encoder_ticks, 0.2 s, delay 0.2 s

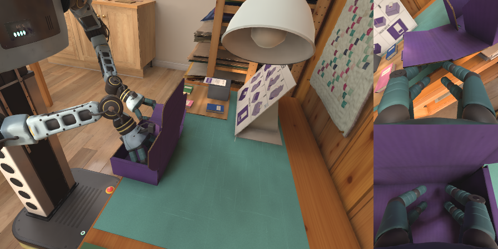R joints -1 -2 -37 99 -25 -72 132, 460 -37 733, 58 -3 -81, -6 -100 0, 33, tips 18 -25 131, 19 24 131, -19 24 131, -19 -26 131. L joints -28 52 -37 115 -63 -38 160, 363 230 718, 88 -11 -47, -35 -81 -47, 25, tips 18 19 131, 19 -22 132, -19 -19 131, -19 19 131. Torso joints 677. Base. Camera 642 -494 1246, -14 79 -59, 97 22 7
2036,2030,1631,3174,1765,1232,3545,33,18,-25,131,19,24,131,-19,24,131,-19,-26,131,1726,2636,1628,3357,1334,1619,3865,25,18,19,131,19,-22,132,-19,-19,131,-19,19,131,677,0,0,2048

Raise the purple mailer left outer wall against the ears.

2035,2033,1633,3160,1770,1246,3550,34,18,-25,131,19,25,131,-19,25,132,-19,-28,131,1688,2818,1765,3513,1736,1737,3852,42,18,27,131,19,-30,131,-19,-26,131,-19,26,131,677,0,0,2048
